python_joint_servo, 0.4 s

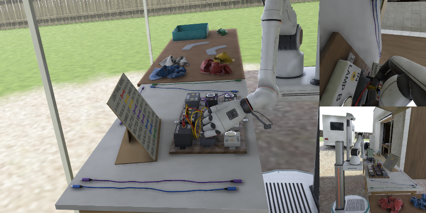R joints -71 40 123 91 -69 -67, 436 387 57, 70 -47 -54, 57 82 1, 0, tips 24 53 154, 26 80 156, 9 64 89, -15 61 79, -32 59 72. Torso joints 586. Base. Camera 318 1668 687, 21 -91 -36, -98 -18 -11
arm.servo_j([-1.244, 0.705, 2.153, 1.582, -1.197, -1.161])
arm.gripper.move(0.000)
arm.move_thumb(0.024, 0.053, 0.154)
arm.move_index(0.026, 0.080, 0.156)
arm.move_middle(0.009, 0.064, 0.089)
arm.move_ring(-0.015, 0.061, 0.079)
arm.move_little(-0.032, 0.059, 0.072)
torso.move(0.586)
base.move(0.000, 0.000, 0.000)

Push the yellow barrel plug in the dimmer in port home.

arm.servo_j([-1.238, 0.703, 2.161, 1.574, -1.193, -1.159])
arm.move_thumb(0.027, 0.069, 0.146)
arm.move_index(0.029, 0.064, 0.147)
arm.move_little(-0.031, 0.059, 0.072)
